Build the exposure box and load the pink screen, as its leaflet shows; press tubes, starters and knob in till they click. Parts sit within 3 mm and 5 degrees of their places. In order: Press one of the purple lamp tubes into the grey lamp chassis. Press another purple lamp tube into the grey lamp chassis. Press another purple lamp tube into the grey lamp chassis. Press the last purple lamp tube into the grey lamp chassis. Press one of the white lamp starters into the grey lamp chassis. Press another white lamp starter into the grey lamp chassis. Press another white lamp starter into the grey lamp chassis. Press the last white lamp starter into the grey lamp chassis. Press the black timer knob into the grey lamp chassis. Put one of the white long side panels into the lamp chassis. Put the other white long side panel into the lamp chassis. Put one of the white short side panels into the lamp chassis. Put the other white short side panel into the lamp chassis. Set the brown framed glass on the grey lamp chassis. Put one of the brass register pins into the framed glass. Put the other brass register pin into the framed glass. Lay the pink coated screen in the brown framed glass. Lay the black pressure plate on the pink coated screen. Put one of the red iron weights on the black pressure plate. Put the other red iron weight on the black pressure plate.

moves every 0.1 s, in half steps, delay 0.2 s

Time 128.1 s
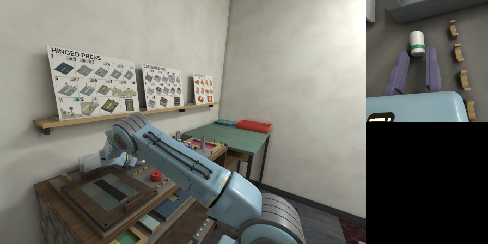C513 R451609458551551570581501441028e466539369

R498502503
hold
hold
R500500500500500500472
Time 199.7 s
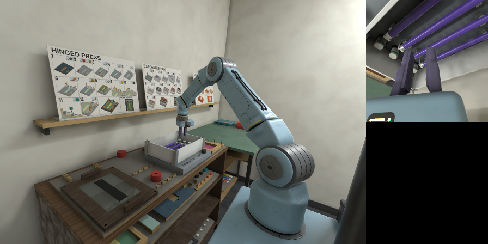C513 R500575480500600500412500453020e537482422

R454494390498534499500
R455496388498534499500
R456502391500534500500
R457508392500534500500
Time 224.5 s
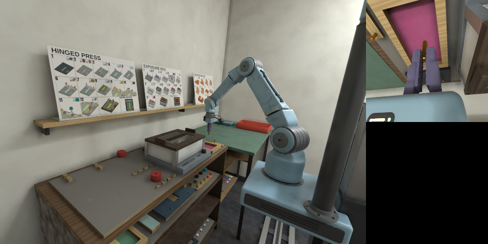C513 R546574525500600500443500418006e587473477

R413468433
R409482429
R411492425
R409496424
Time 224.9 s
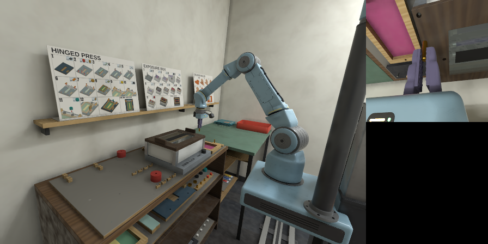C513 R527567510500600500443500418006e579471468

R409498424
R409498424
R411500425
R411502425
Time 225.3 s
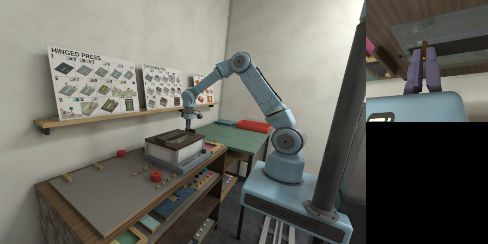C513 R507566492500600500443500418006e568473461

R411504425
R414510429
R423516437
R443518454
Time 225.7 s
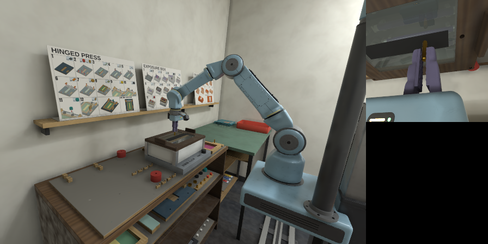C513 R488567476500600500443500418006e556479455

R466512474
R483506489
R492504493
hold
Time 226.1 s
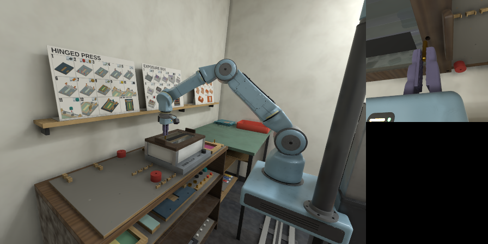C513 R479570469500600500443500418006e549483452

hold
hold
R499508502502502501500
R498516503
R500516500
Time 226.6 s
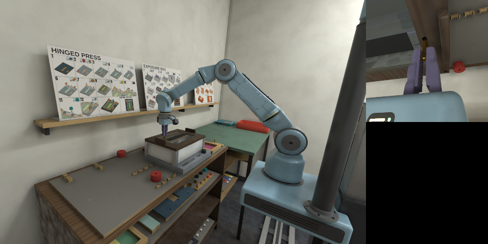C513 R478570469500600500442500418006e549484451

R501508498
R501504498
R502502501
R501502503
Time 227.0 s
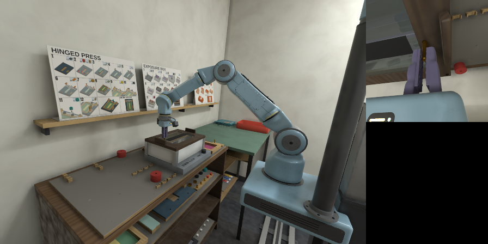C513 R478573469500600500442500418006e548485452

R499502502
R498504499
R501504498
hold
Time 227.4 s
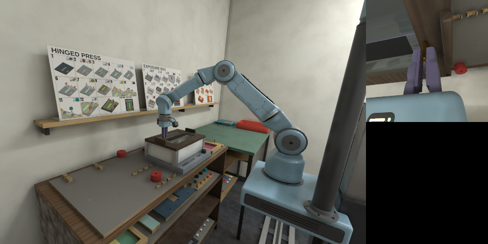C513 R478573469500600500442500418006e548485452

R500502500
hold
R500500500
hold
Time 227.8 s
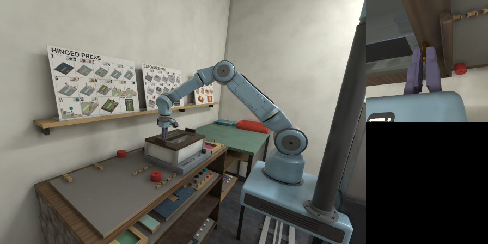C513 R478574469500600500442500418006e548485452

R500502500
R500506500
R500508500
R500506500
R500504500
hold
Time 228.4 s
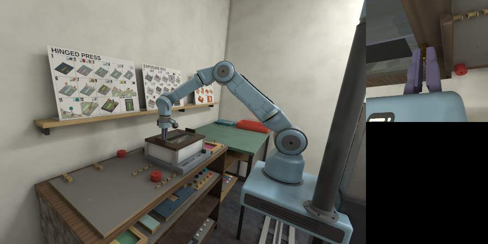C513 R478575469500600500442500418006e548485452

hold
hold
R500500500500500500510
hold
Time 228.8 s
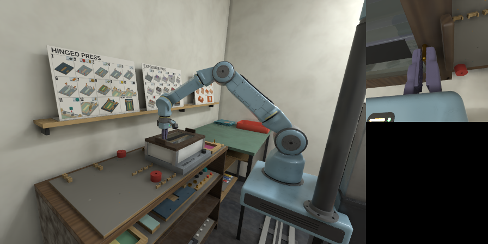C513 R478575469500600500442500418006e548486452

hold
hold
R500498500
hold
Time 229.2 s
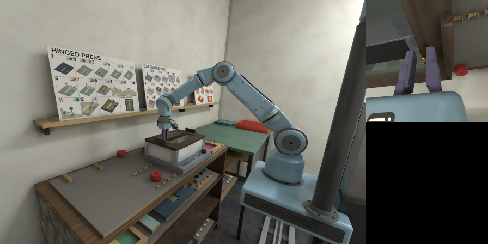C513 R478575469500600500442500418016e548486452

hold
hold
R500496496
R501488494
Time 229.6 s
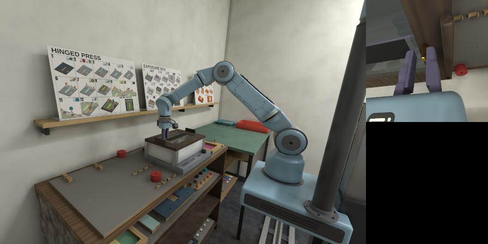C513 R478575469500600500442500418016e548485452

R505472491
R510462494500502500500
R530466512500504500500
R551478535500508500500
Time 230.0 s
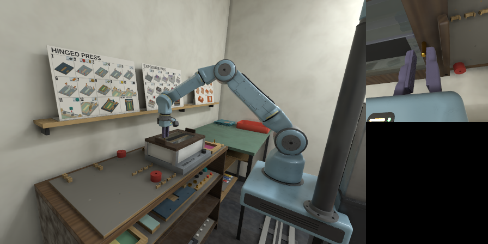C513 R480570467500600500442500419016e550482450

R572492560500512500500
R583506576500512500500e552476538
R591512583498514499500
R593510584498514499500
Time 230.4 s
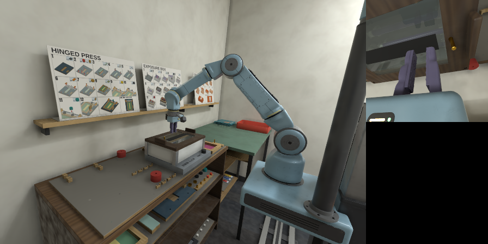C513 R494568479499600501436500423016e560476455

R589510582500514500500
R589512582500514500500
R590512585500514500500
R590510585500512500500
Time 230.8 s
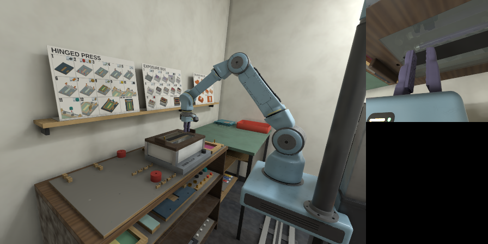C513 R514570498500600500428500431016e570473463

R590514585500512500500
R586518584500514500500
R583526585501514498500
R576530586501514498500
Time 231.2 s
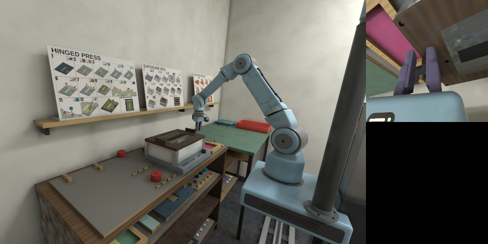C513 R533573517499600500421499438016e579473472

R572536588500514500500
R572540593500514500500
R570540592500512500500
R571540590500512500500
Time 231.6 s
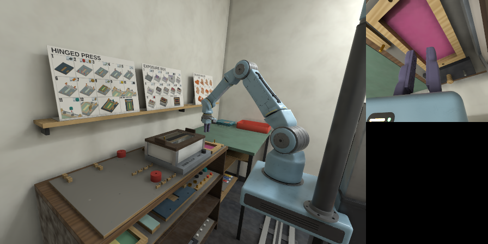C513 R549581537500600500415500447016e584480484

R570538587500514500500
R564536579502512501500
R546526558502508501500
R528516536501506498500
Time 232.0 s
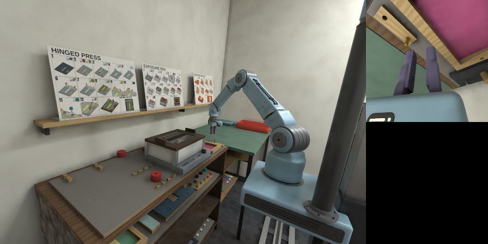C513 R564589556499600499411499455016e590490496

R514508519
R507504508
hold
hold
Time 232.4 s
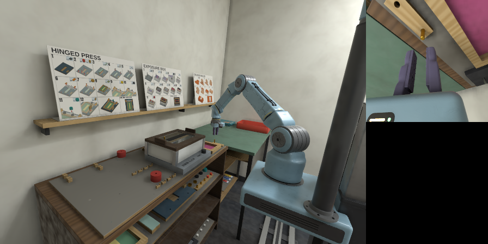C513 R568592561500600500410500457016e592494500

hold
hold
R499512502
R499528502
R499542502
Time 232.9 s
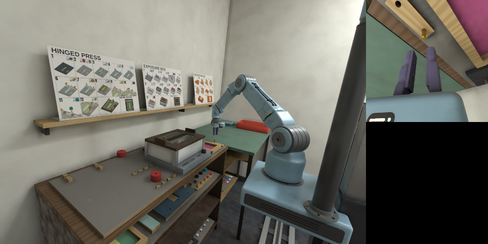C513 R568593561500600500410500457016e592494500

R499546502
R499544502e505526519
R502536501e507520516
R504522500e502512508
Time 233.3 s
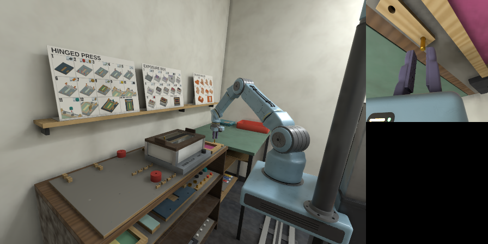C513 R568602562500600500410500457016e591500504

R504510500e501506503
R503504502e502502501
Re502500501
hold
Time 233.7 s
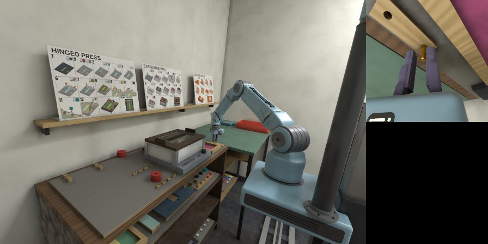C513 R569605562500600500410500457016e592502505

R500500500501500503484
hold
R500500500500500500500
hold
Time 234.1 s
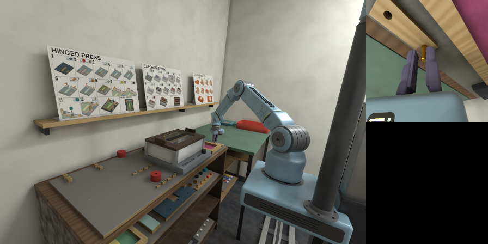C513 R569605562499600500410499457007e592501505

hold
hold
hold
hold
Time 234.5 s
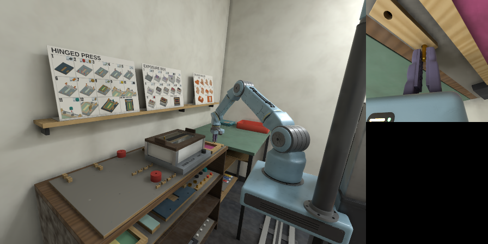C513 R569605562499600500410500457006e592502505

R500492500
R500482500
R498468499
R496458495500502500500
R481448485500508500500
R464442473498514499500
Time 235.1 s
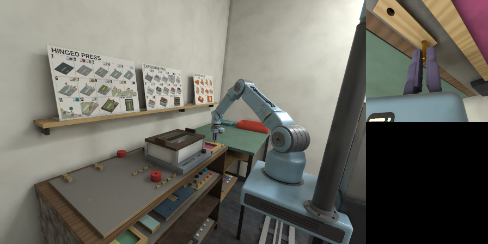C513 R568600562499600500409499458006e593498503

R443440459498520499500
R428438448500524500500
R420436442500526500500
R420436442500528500500
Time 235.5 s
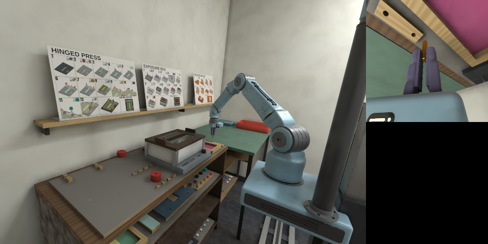C513 R559588554499600500405499469006e586488493

R420438442500528500500
R419438439498528499500
R419440439498528499500
R417442440500528500500
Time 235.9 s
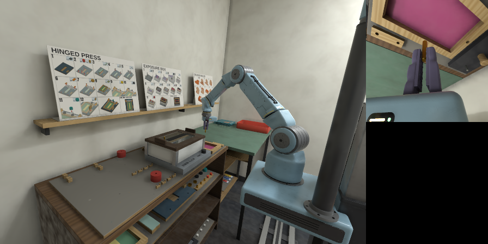C513 R540572539500600500400500493006e577480480

R417456440500530500500
R416474437500530500500
R425504445500526500500
R438528454500520500500
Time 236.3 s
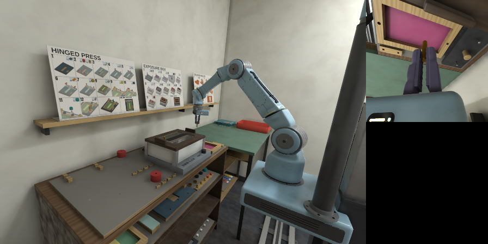C513 R524563527500600500401500513006e568477469

R462536474499512502500
R483530489499506502500
R496518495
R497510498
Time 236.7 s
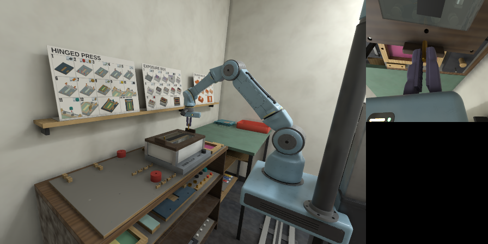C513 R512569519499600500404499526006e562480467

hold
hold
hold
R500508500501500498500
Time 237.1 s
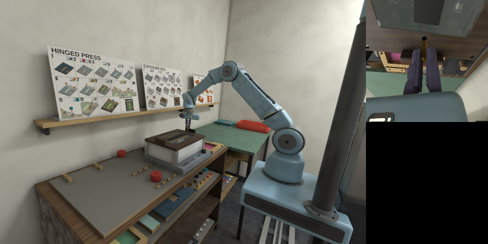C513 R512570519499600500404499526006e561481467

R500516500
R500516500
R503510499
hold
R502502501
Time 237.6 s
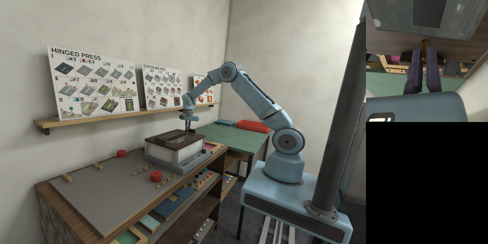C513 R512573519500600500404500526006e561482467

R499502502
hold
R498502499
R500504500
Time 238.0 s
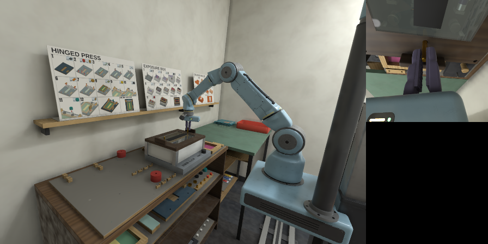C513 R512573519500600500404500526006e560482467

hold
R500502500
hold
hold
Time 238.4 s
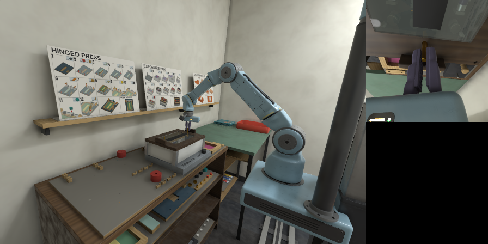C513 R512574519500600500404500526006e560482468

R500502500
R500506500
R500508500
R500506500
hold
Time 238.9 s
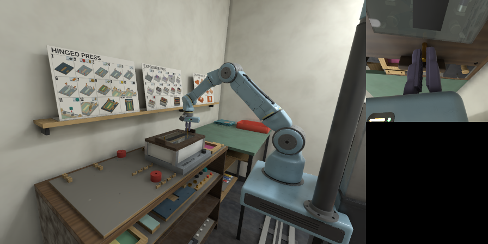C513 R512575519500600500404500526006e560483468

R500502500
hold
hold
R500500500500500500510
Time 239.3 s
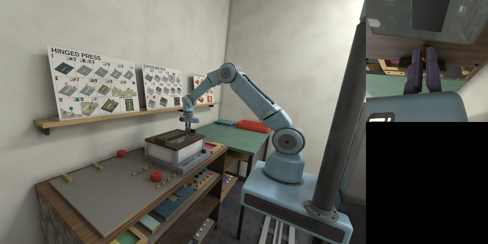C513 R512575519500600500404500526006e560483468

hold
hold
hold
hold
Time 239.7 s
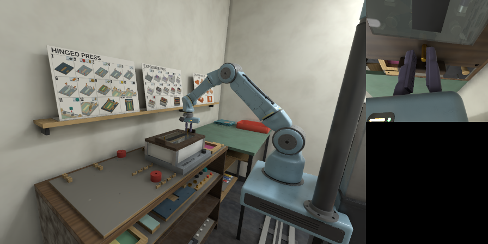C513 R512575519500600500404500526016e560483468

hold
R499494502
R499486506
R499472513500504500500
R503462520500510500500
R516464532500528500500
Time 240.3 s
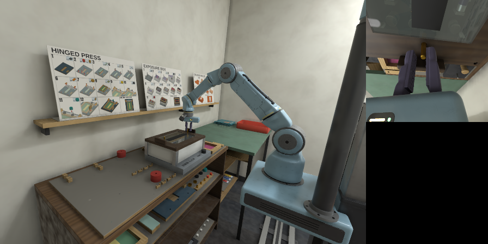C513 R512573520500600500404500527016e560483468

R532476541500548500500
R546494549500564500500
R556510552500578500512
R559530554500582500500
